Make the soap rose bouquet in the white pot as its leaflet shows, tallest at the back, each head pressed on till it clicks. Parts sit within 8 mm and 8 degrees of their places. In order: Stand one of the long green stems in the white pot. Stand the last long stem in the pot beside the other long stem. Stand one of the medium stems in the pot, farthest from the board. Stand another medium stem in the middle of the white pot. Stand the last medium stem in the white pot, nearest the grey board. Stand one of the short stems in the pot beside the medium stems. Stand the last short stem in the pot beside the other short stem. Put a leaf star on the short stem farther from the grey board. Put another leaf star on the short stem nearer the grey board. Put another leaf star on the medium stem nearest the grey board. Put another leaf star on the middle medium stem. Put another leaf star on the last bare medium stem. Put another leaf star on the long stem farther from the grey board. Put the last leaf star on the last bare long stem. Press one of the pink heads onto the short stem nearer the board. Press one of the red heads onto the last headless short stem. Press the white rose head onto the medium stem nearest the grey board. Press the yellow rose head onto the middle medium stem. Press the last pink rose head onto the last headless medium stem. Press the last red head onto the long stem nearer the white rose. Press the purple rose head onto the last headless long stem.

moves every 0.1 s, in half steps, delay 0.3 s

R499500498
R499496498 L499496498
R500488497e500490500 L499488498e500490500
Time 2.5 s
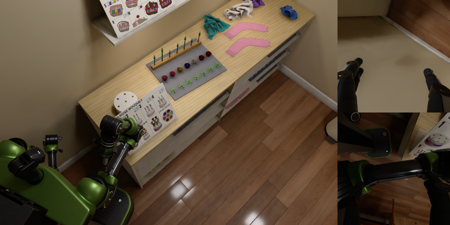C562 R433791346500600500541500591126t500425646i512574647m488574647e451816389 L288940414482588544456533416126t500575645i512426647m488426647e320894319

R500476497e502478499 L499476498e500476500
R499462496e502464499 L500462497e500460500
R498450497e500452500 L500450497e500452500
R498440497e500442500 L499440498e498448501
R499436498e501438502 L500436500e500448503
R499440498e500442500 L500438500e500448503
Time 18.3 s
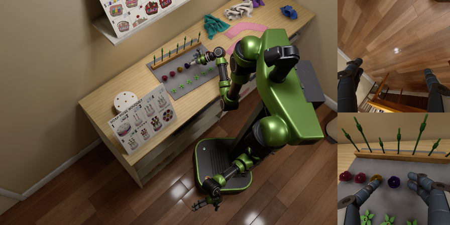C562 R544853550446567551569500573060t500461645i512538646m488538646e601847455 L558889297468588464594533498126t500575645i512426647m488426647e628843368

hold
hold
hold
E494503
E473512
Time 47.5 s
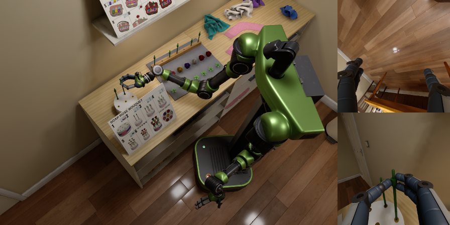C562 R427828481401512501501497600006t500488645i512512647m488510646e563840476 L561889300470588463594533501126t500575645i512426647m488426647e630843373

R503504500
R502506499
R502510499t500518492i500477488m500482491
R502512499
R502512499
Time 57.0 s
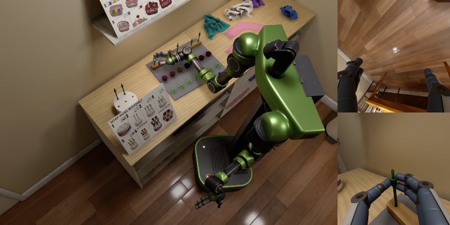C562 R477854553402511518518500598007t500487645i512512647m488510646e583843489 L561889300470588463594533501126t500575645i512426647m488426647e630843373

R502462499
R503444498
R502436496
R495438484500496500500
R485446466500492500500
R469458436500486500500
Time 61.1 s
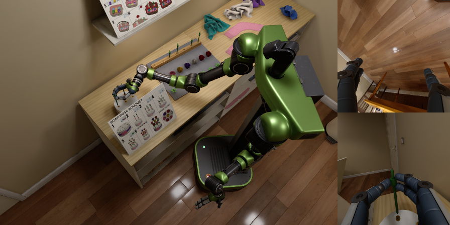C562 R418831457413512452451500587007t500487645i512511646m488510646e542827479 L561889300470588463594533501126t500575645i512426647m488426647e630843373

R503510500
R503510500
R503508500
R503506500
R502502499
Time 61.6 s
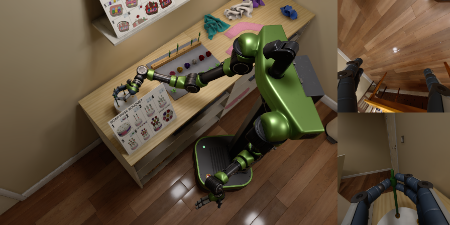C562 R418834457413512451451501587007t500487645i512511646m488510646e542827480 L561889300470588463594533501126t500575645i512426647m488426647e630843373

R502502499
hold
R502502499
hold
R503502500
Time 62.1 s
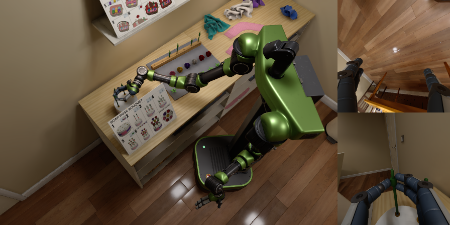C562 R418835457413512451451501587007t500487645i512511646m488510646e542827480 L561889300470588463594533501126t500575645i512426647m488426647e630843373

R503504500
R503508500
R502512499
R502512499
R502512499
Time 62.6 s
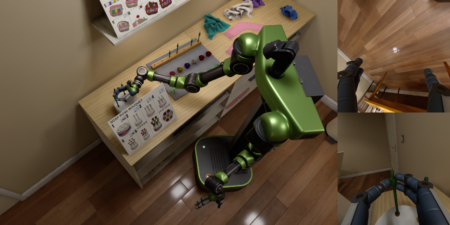C562 R418836457413512451451501587007t500487645i512511646m488510646e542827480 L561889300470588463594533501126t500575645i512426647m488426647e630843373

R502512499
R503512500
R503512500
R503512500
R502512499
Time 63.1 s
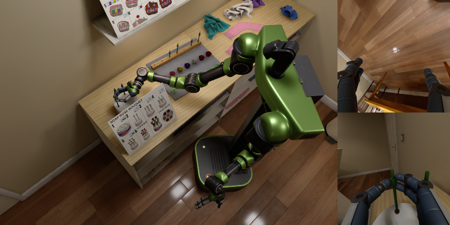C562 R418839457413512451451501587007t500487645i512511646m488510646e542827480 L561889300470588463594533501126t500575645i512426647m488426647e630843373

R502512499
R502512499
R502512499
R503512500
R503512500
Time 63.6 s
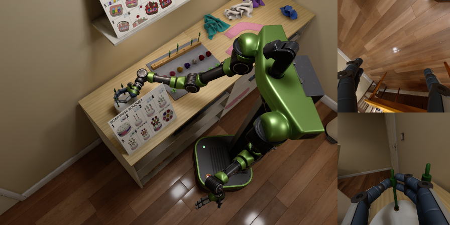C562 R418842457413512451451501587007t500487645i512511646m488510646e542827480 L561889300470588463594533501126t500575645i512426647m488426647e630843373

R503512500
R502510499
hold
hold
hold
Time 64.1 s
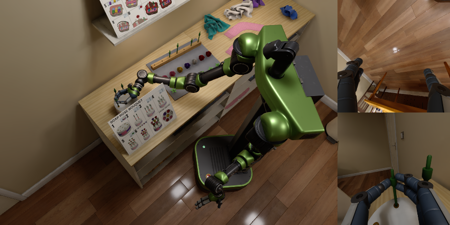C562 R418845458413512451451501587007t500487645i512511646m488510646e541826480 L561889300470588463594533501126t500575645i512426647m488426647e630843373

Rt500510496i500489495m500491496
Rt500503499i500496499m500497499
Rt500499500i500501500m500501500
Rt500498500i500502500m500502500
Rt500497500i500503500m500503500
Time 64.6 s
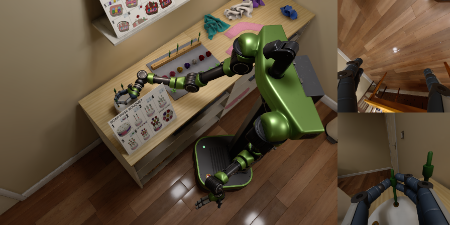C562 R418846457413512451451501587007t500486645i512512646m488510646e541826480 L561889300470588463594533501126t500575645i512426647m488426647e630843373

Rt500496500i500504500m500504500
Rt500494500i500507500m500508500
Rt500496500
hold
hold
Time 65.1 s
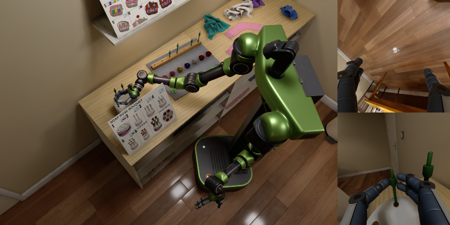C562 R418846457413512451451501587016t500482645i512515647m488514646e541826480 L561889300470588463594533501126t500575645i512426647m488426647e630843373

hold
Rm500501500
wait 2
R506496501
R521494509
R540492521
R560492535500504500500
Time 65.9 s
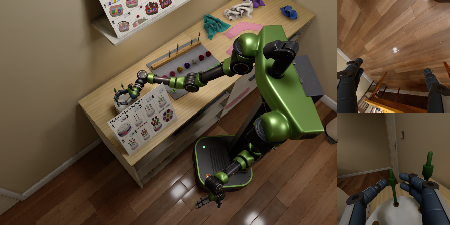C562 R418846457413512451451501587025t500479645i512521647m488520646e541826480 L561889300470588463594533501126t500575645i512426647m488426647e630843373

R577490548500508500500
R591488565500514500500
R602486577500518500500
R606486586500520500500
R606488591500520503500
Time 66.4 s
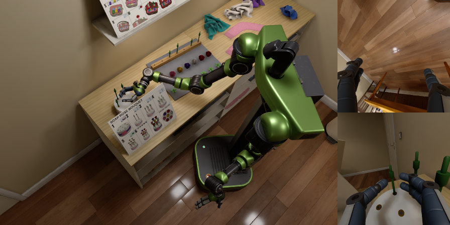C562 R428845464412513454454501589025t500479645i512521647m488520646e550832480 L561889300470588463594533501126t500575645i512426647m488426647e630843373

R604488595500520503500
R600490598500522503500
R598490602500522500500
R597492603500522500500
R596492606500522500500
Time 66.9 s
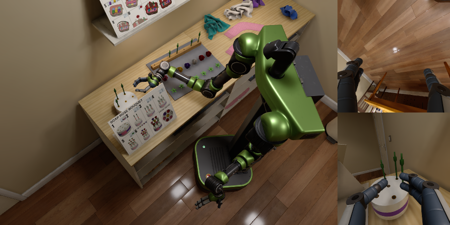C562 R452842486406512469469501595025t500479645i512521647m488520646e575843479 L561889300470588463594533501126t500575645i512426647m488426647e630843373

R593492605500522503500
R592492606500522503500
R592492606501522502500
R593492608501522502500
R593492608500522500500
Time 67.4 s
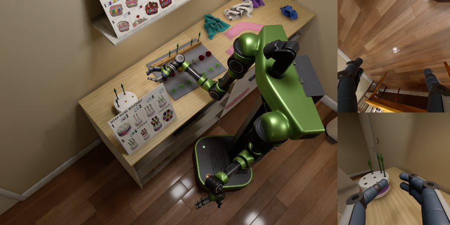C562 R471841506402512483483501599025t500479645i512521647m488520646e586846477 L561889300470588463594533501126t500575645i512426647m488426647e630843373

R593492608500522500500
R593492608500522500500
R593494608501522502500
R591494609501522502500
R590494608501522502500
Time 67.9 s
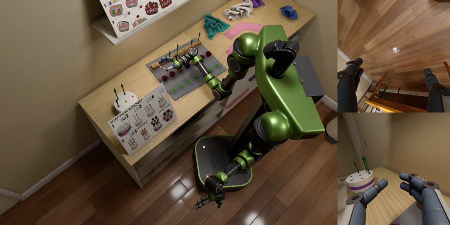C562 R490839529401512499499501600025t500479645i512521647m488520646e592846476 L561889300470588463594533501126t500575645i512426647m488426647e630843373

R591492609500522500500
R590494610500522500500
R585498611500522500500
R575504614500522500500
R564508609500522500500
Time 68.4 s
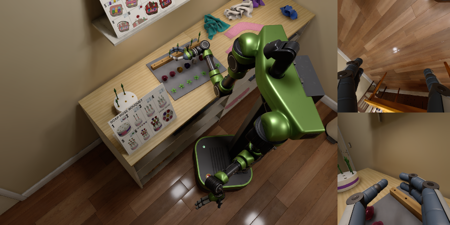C562 R510838553402511514515500599025t500479645i512521647m488520646e593846481 L561889300470588463594533501126t500575645i512426647m488426647e630843373

R545512593500520500500
R527514572500518500500
R512512543500514500500
R505508524500512500500
hold
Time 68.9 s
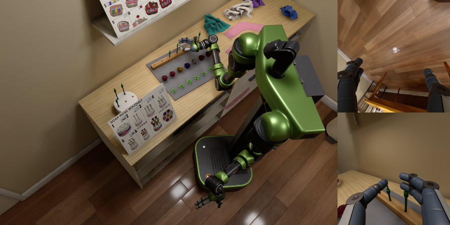C562 R523840576405511529529501596025t500479645i512521647m488520646e595844491 L561889300470588463594533501126t500575645i512426647m488426647e630843373

hold
hold
hold
hold
hold
R500514500
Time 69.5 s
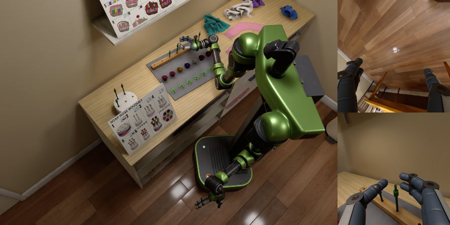C562 R524841581407511535535501594025t500479645i512521647m488520646e595843493 L561889300470588463594533501126t500575645i512426647m488426647e630843373

R498530501
R497548502
R494554502
R486550505
R480540507
R485524506
R492510503
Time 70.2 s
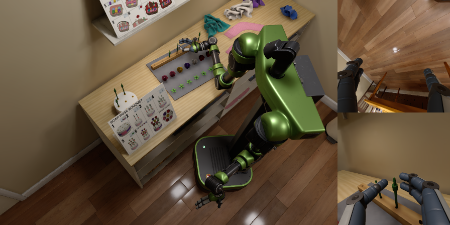C562 R524848581407511535535501594025t500479645i512521647m488520646e595843493 L561889300470588463594533501126t500575645i512426647m488426647e630843373

hold
hold
hold
Rt500504500i500495500m500496500
hold
